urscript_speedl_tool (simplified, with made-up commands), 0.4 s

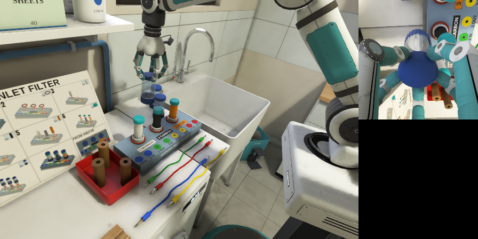R -69 335 763, -1 100 0, -9 0 -100, 49, tips 0 -33 146, 31 -10 146, 19 26 146, -19 26 146, -31 -10 146. Base. Camera 599, 8 57 82, 99 -14 0

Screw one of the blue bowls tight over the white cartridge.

speedl(in_tool([0.021, 0.204, -0.032, -0.01, 0.01, -0.74]), a=5)
rq_move(200)
set_thumb([0.000, 0.000, 0.000])
set_index([0.000, 0.000, 0.000])
set_middle([0.000, 0.000, 0.000])
set_ring([0.000, 0.000, 0.000])
set_little([0.000, 0.000, 0.000])
set_base([0.000, 0.000, 0.000])
